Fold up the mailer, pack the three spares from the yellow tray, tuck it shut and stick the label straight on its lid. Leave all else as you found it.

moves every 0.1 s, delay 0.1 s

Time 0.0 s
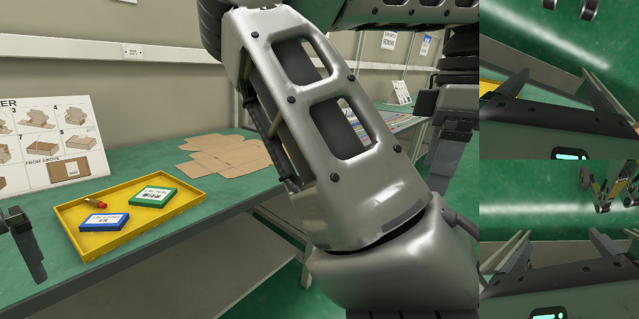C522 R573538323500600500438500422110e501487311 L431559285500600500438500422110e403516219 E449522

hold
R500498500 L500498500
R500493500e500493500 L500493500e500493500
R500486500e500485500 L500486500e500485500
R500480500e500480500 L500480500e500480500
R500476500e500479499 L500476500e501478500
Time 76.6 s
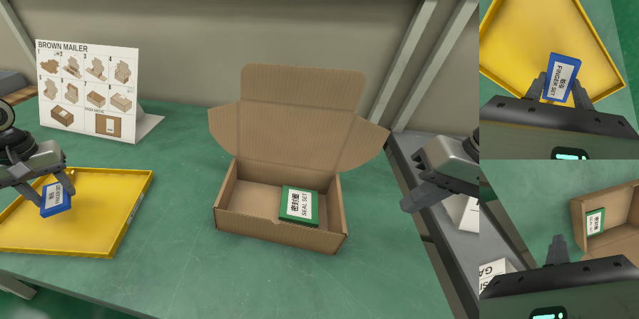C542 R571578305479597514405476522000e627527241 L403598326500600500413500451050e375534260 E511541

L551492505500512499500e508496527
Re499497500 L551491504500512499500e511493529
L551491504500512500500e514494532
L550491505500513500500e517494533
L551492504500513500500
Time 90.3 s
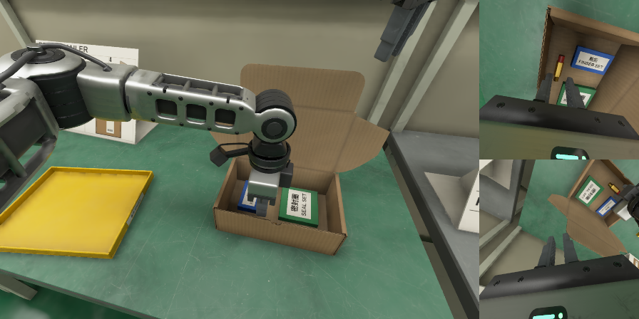C542 R557527341506597525416518449016e594500274 L512593318500600500523500597027e440529316 E511541

R467505509e477497511 L455486511e458491491
R468505509e476497511 L449495514
R468505509e475499511 L449497515501500500500
R467505510e474501510 L456496519504500499500
R470506509e474501510 L464493522509500496500
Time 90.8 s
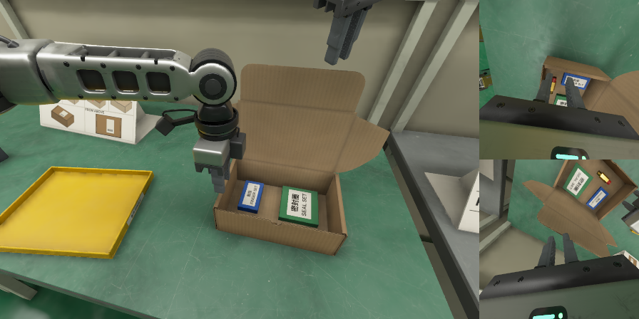C542 R539530346506597525416519449016e581499281 L489584324501600501523499597027e418524310 E511541

R482510504 L472490525513500494500
R493513497 L478488528516499493500
R496510482 L482487530517499492500
R493507467 L484486530517499492500
R492510464500500500500 L488486530517500492500
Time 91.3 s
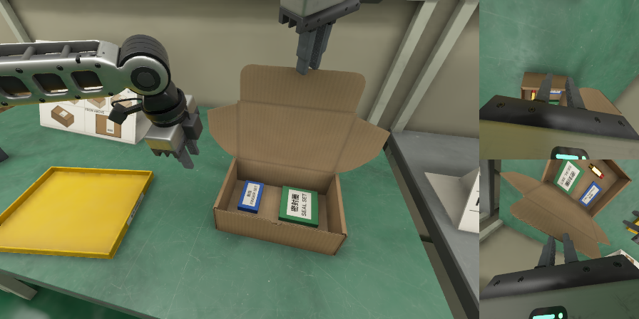C542 R529535343506596526416519450016e579500283 L473578340514595529519469593027e397526297 E511541

R494514469 L493486532517500491500
R495521474e513503496 L500486532516499491500
R496530478e511506498 L506485533516499492500
R497543486e510514502 L510485534517499492500
R499548493e509519505 L511485534517499492500
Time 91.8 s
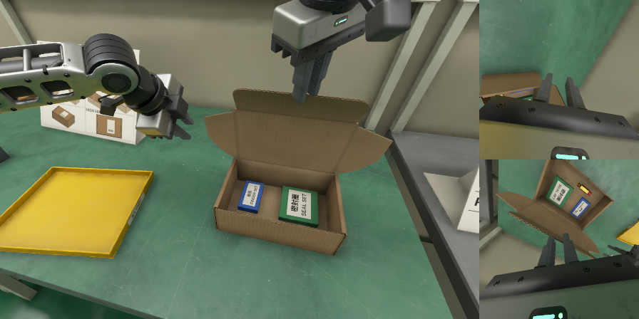C542 R526543328507596527416520450016e586502281 L472569358527578557511439578027e393529293 E512541

R500539499e506517505 L512484533517500491500
R502531504e503514505 L511485530516500492500
R503526511 L506492518510499495500
R505523517 L502497506
R506519522
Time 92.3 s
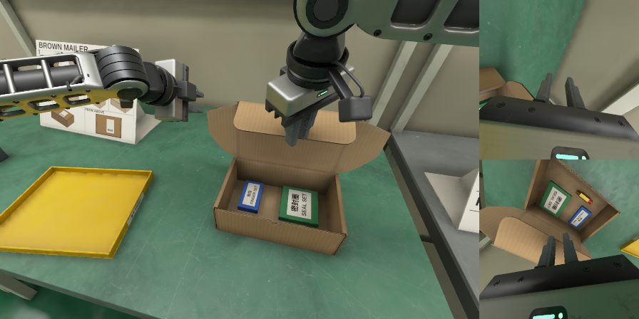C542 R526561330506596526416519450016e587510284 L476563371535557574502421561027e395531295 E511541

R506514520
R499504495
R493492468
R496476461e510482488
R505467468e512479485 L500500500
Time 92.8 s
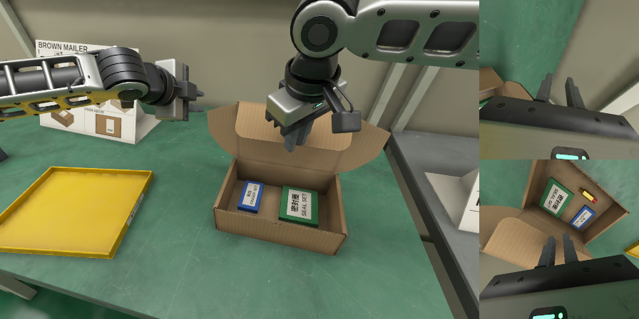C542 R526562327506596526416519449016e589508282 L476563371535557574502420561027e395531295 E511541

R521472476503497498500e522485480
R535484482507493495500e532492474
R544494487509490494500
R548499491510489493500
R550502492510490493500
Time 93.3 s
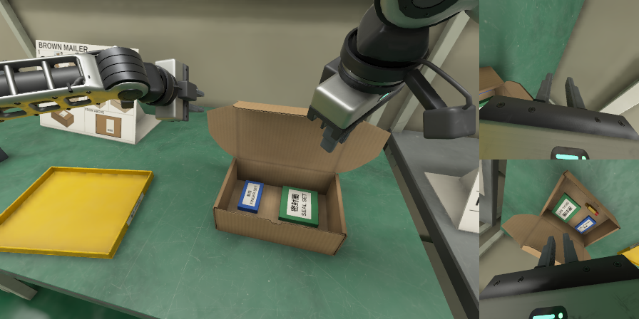C542 R539552316509593536422529444016e602505271 L476563371535557574502420561027e395531295 E511541

R550503492510490493500
R549503492510490493500
R548503493510490493500
R545504499510489493500
R540505509510489493500
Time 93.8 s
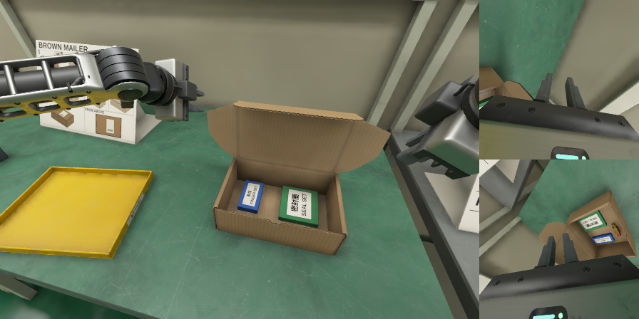C542 R569554312511581557441552438016e626519241 L476563371535557574502420561027e395531295 E512541

R528508526510489493500e508515478
R518511540511489493500e502508496
R512512547511490493500
R510512549511490493500
R509512549511489493500
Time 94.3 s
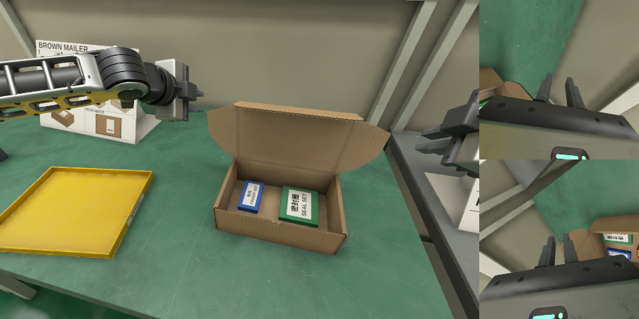C542 R582559330507567574462570440016e628525238 L476563371535557574502420561027e395531295 E511541

R509511546510490494500
R505507528507494496500
R501503510
hold
hold
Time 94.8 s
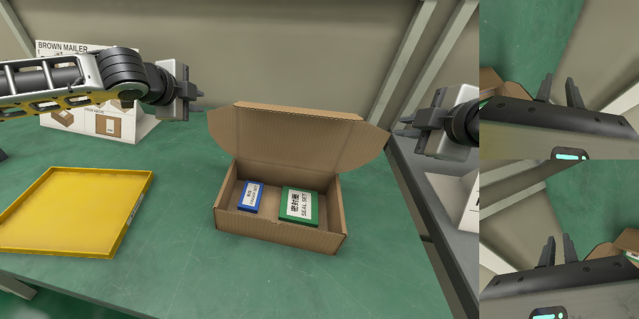C542 R585563346502557582475580445016e627528243 L476563371535557574502420561027e395531295 E511541

R491504505499500501540 L508506502500500500534
R484508509499500501540 L516511502
R485507508500500501532 L516509500
R487503501 L512503495
R485503489500500500500 L508502483
